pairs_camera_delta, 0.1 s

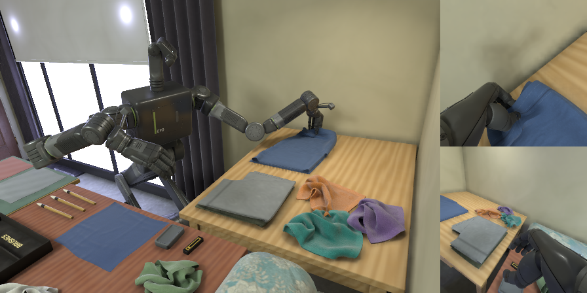R -173 70 930, 34 68 65, 90 -3 -44, 45, tips 15 17 124, 21 77 125, 4 77 125, -13 77 122, -28 79 109. L 515 -79 1605, 6 92 38, -57 34 -75, 0, tips 16 -40 124, 22 -56 127, 3 -52 126, -13 -47 122, -28 -49 109. Base. Camera 1413, -7 -92 -40

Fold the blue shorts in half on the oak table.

R: position x=+0 y=+0 z=+0 grip=+1 thumb thumb_x=+0 thumb_y=+1 thumb_z=+0 index index_x=+0 index_y=-1 index_z=+0 middle middle_x=+0 middle_y=-1 middle_z=+0 ring ring_x=+0 ring_y=+0 ring_z=+0 little little_x=+0 little_y=+0 little_z=+0 | L: position x=+2 y=+7 z=+4 rotation rx=-0.5 ry=-0.5 rz=+0.0 thumb thumb_x=+6 thumb_y=-41 thumb_z=-25 index index_x=-4 index_y=+31 index_z=-15 middle middle_x=+1 middle_y=+12 middle_z=-7 ring ring_x=+0 ring_y=+0 ring_z=-1 little little_x=+0 little_y=-1 little_z=+0 | base forward=+0 left=+0 turn_left=+0.0
